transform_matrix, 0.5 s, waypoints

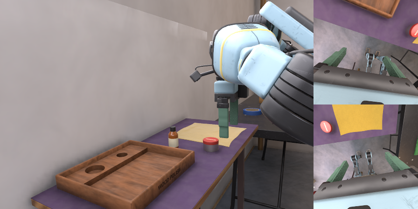R 411 -132 236, 0 0 -100, 0 -100 0, 110. L 442 254 152, 0 0 -100, 0 -100 0, 110. Base. Camera 316 859 327, 48 -86 -18, -88 -48 -6
right matrix: 1.000 0.001 0.000 0.411 0.001 -1.000 0.000 -0.132 0.000 0.000 -1.000 0.236; gripper: 0.110
left matrix: 1.000 0.002 0.000 0.442 0.002 -1.000 0.000 0.254 0.000 0.000 -1.000 0.152; gripper: 0.110
base: 0.000 0.000 0.000

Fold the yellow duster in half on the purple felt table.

right matrix: 1.000 0.000 0.000 0.411 0.000 -1.000 0.000 -0.132 0.000 0.000 -1.000 0.236
left matrix: 1.000 0.001 0.000 0.442 0.001 -1.000 -0.001 0.254 0.000 0.001 -1.000 0.151
base: 0.069 0.025 -0.120
